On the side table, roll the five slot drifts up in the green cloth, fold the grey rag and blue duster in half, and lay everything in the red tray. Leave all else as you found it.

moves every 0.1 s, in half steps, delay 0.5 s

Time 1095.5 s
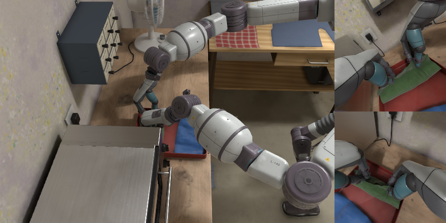C548 R472742469535589469406534492000t521551651i531567654m506566652e568682562 L473740444487599508598514489000t522451654i532436656m507439653e588693352

R511502499499500502500 L513506497501500502500
R511504499499500502500 L513506497
R511502499 L513506499
R511502499499500502500 L512504501
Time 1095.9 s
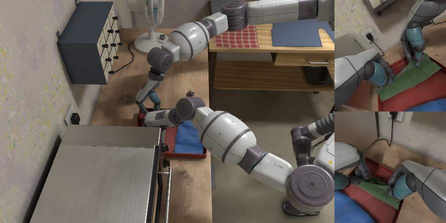C548 R475743469533589469406532492000t521551651i531567654m506566652e569683566 L476742444484598509598516489000t522451654i532436655m507439653e590694350

R510502501 L513506499499500502500
R510504501 L513506499
hold
R502500499 L502500499
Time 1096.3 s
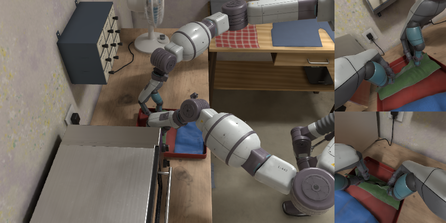C548 R477744469531590468405530492000t521551651i531567654m506566652e570684568 L478743444483598509598518489000t522451654i532436655m507439653e592695349

hold
hold
hold
R500496500 L496494501
